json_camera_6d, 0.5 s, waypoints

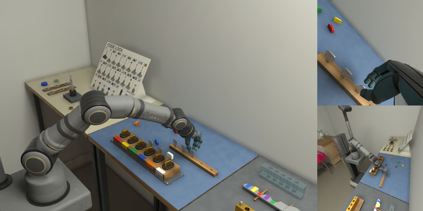R 139 178 1298, 0 88 47, 76 -30 58, 12, tips 13 27 104, 18 52 105, 4 52 105. Base. Camera 823, 1 -88 -47
{"arm": {"position": [0.139, 0.178, 1.298], "rotation": [-0.651, -0.355, 0.670, 0.759, -0.301, 0.578], "gripper": 0.012, "thumb": [0.013, 0.027, 0.104], "index": [0.018, 0.052, 0.105], "middle": [0.004, 0.052, 0.105]}, "base": [0.000, 0.000, 0.000]}

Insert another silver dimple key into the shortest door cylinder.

{"arm": {"position": [0.139, 0.189, 1.304], "rotation": [-0.651, -0.355, 0.670, 0.759, -0.301, 0.577], "gripper": 0.013, "thumb": [0.013, 0.027, 0.104], "index": [0.018, 0.052, 0.105], "middle": [0.004, 0.051, 0.105]}, "base": [0.000, 0.000, 0.000]}
